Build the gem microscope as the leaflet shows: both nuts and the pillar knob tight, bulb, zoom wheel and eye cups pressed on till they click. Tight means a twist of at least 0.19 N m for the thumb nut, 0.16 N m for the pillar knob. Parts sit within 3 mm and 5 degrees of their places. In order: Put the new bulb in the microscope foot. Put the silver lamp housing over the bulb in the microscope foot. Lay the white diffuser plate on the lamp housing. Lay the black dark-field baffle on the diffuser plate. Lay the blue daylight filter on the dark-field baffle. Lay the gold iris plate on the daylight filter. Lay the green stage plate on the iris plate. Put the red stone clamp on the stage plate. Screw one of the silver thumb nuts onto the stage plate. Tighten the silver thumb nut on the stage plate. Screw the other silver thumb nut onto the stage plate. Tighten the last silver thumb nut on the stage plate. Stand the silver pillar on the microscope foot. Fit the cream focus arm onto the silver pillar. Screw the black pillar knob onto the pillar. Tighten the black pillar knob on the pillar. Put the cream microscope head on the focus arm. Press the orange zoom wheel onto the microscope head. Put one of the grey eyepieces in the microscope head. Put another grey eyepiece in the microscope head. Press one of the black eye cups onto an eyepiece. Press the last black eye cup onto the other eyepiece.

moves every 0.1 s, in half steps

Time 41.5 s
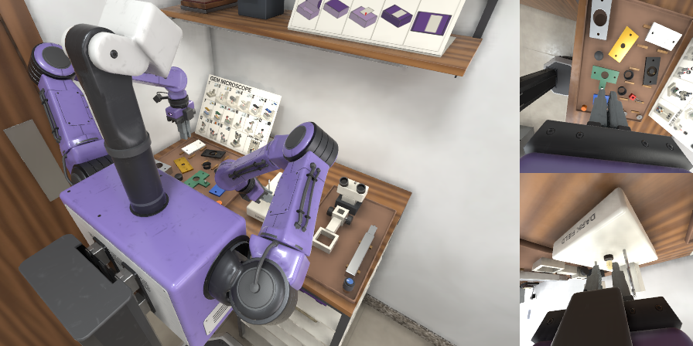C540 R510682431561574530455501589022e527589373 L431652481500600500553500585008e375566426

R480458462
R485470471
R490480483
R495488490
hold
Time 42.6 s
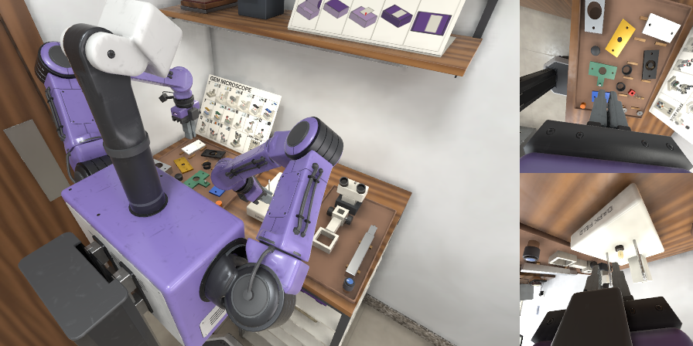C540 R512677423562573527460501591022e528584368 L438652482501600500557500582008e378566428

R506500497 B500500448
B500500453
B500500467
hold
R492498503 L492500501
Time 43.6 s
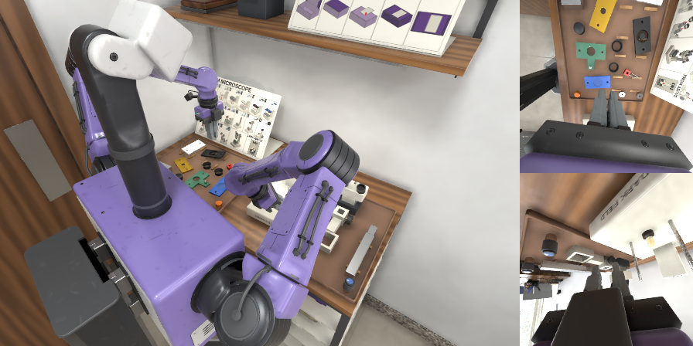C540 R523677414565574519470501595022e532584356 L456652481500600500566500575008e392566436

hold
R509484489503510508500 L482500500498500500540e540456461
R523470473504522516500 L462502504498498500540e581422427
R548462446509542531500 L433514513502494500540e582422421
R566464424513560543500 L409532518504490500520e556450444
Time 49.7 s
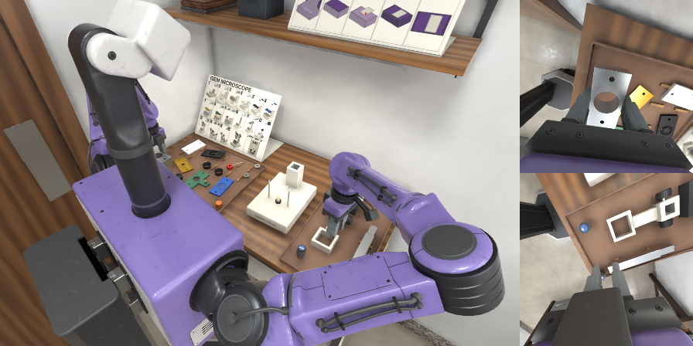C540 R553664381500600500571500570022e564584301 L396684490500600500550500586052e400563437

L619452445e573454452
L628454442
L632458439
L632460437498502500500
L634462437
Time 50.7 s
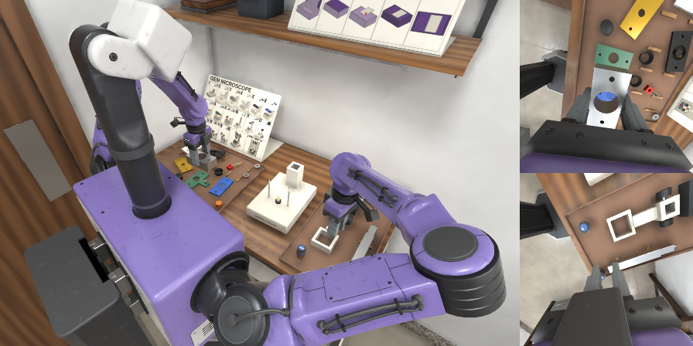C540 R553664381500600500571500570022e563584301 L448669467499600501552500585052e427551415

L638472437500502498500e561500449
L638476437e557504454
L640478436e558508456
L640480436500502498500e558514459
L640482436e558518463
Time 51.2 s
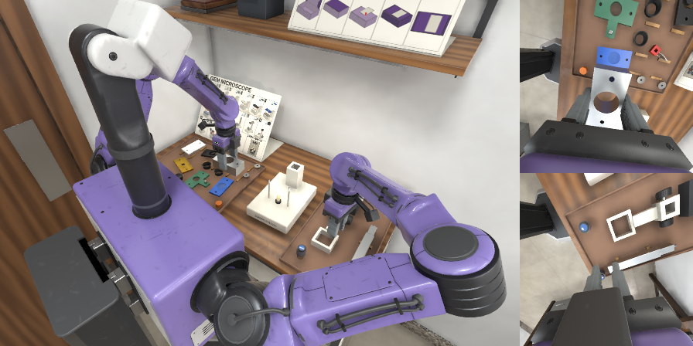C540 R553664381500600500571500570022e564584301 L475664456499600501553500585052e440552406

L640484436e552520476
L640486436498502498500e542520497
L640486436e537524510
L634490439500502498500e535526522
L625492444500502498500e534530531
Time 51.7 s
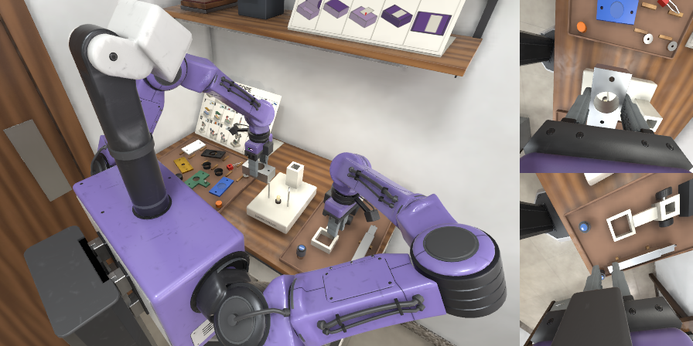C540 R553664381500600500571500570022e564584301 L502662444499600500554500584052e449556404

L602500455e533528527
L575506466
L544510479
L523510489
L510508497
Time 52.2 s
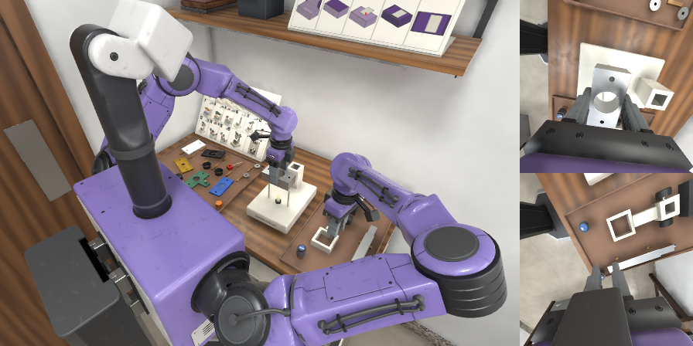C540 R554664381500600500571500570022e564584301 L516664438499600500554500584052e455561407

hold
hold
hold
hold
L498500496
L497504494
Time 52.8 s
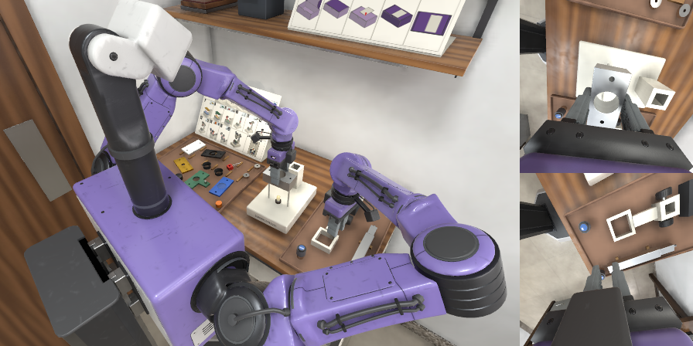C540 R553664381500600500571500570022e564584301 L517665438500600500554500584052e455561407

L497506494500502500500
L498508498
L498512498
L498516500e502508514
L500524500e502510522
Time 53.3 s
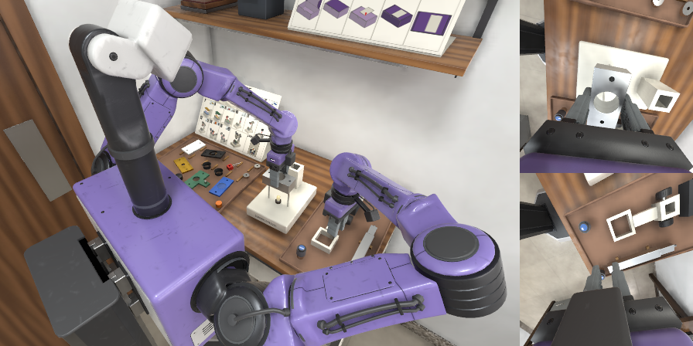C540 R553664381500600500571500570022e564584301 L517667437500600500555500583052e456562408

L500530500e507514523
L500536500
L500538498
L500540498
L498540498
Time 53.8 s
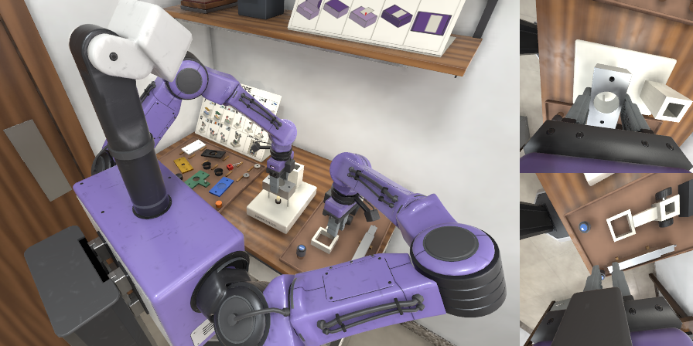C540 R553664381500600500571500570022e564584301 L517675437500600500555500583052e458565412

L498540500
L498538500
L500538500
L500538500
L500536498
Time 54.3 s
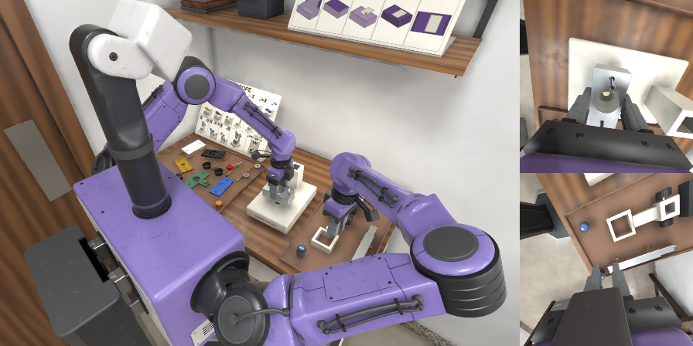C540 R553664381500600500571500570022e564584301 L517682437500600500555500583052e462569413

L498534498
L500526498
L498520498
hold
hold
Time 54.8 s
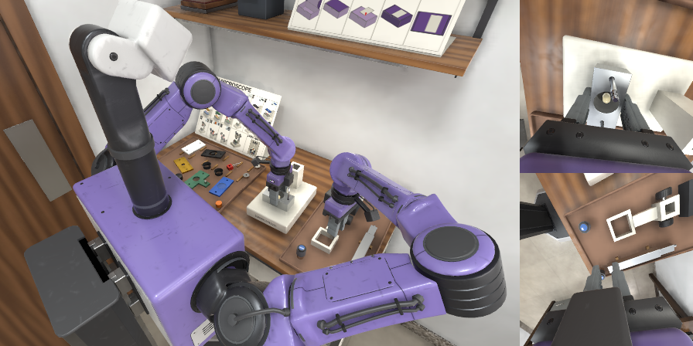C540 R553664381500600500571500570022e564584301 L517689437500600500555500583052e464572414

hold
hold
L500502500500500500515
L500502500500500500508
hold
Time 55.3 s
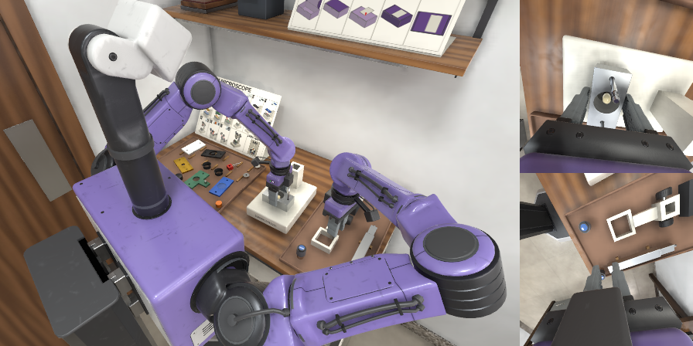C540 R553664381500600500571500570022e564584301 L517689437500600500555500584060e464572414

hold
L500496500
L500486500
L494470505500498500500
L485450514502494500500
L465448534502484500500
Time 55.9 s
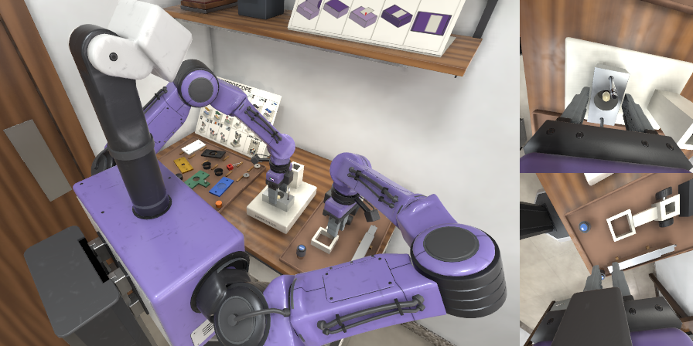C540 R553664381500600500571500570022e564584301 L516685438500600500554500584060e462570414

L438462563504472500500
L413484586504462502504
L400500601504458502500
L397506606504456502497
L395508606506454501500
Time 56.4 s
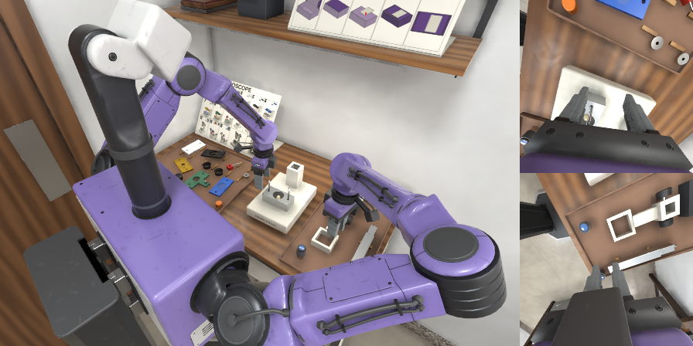C540 R553664381500600500571500570022e564584301 L501681453499600503533497594060e454565418

L395508604506454501500
L393508604506454501500
L393508604506454501500e476506535
L393508606506454503500e478510537
L395508606506454503500e478512539
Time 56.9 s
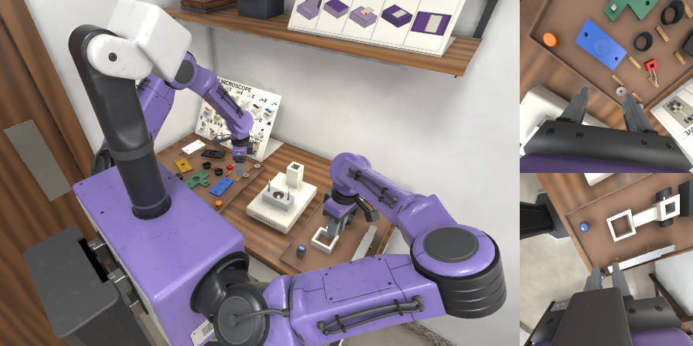C540 R553664381500600500571500570022e564584301 L482683471498600506505495600061e448565426

L395506606506454503500e475516543
L395508606506454501500
L393508606506454501500
L393508606506454501500
L393508604506454501500
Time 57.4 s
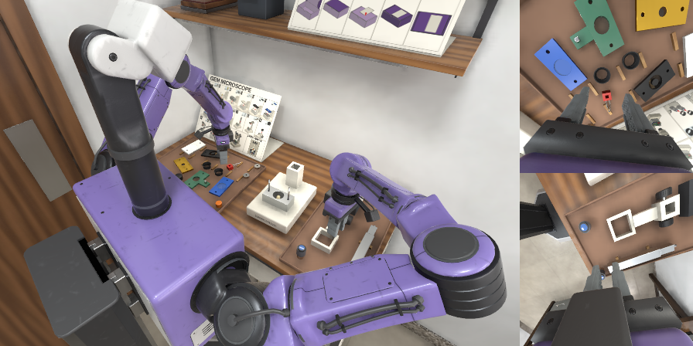C540 R553664381500600500571500570022e564584301 L459685494494600508471491595061e442569436

L395506604508454501500
L393508604506454503500
L395508606506454503500
L393508604506454503500
L396508602508456501500
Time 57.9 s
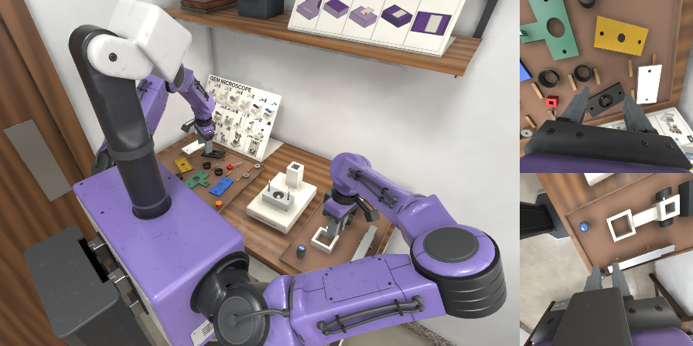C540 R553664381500600500571500570022e564584301 L437686515490599509443487581061e435578446

L400508597508458501500
L415510584506464501500
L434514563504472502500
L458518543504482502500
L477518525
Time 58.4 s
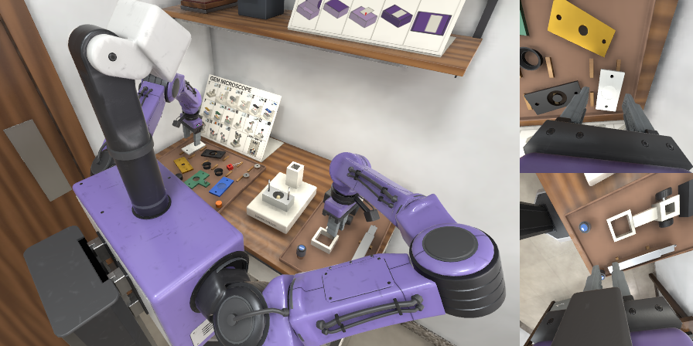C540 R553664381500600500571500570022e564584301 L421689530487599509426484565061e428589454

L489512511502496500500
L496506504
hold
hold
hold
L500516500
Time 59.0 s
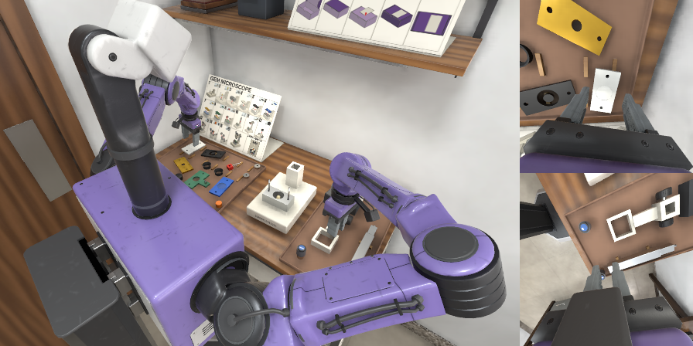C540 R553664381500600500571500570022e564584301 L420690532487599510424483563061e427591455

L500530500500498498500
L498544502
L496548504
L496544504
L496536502
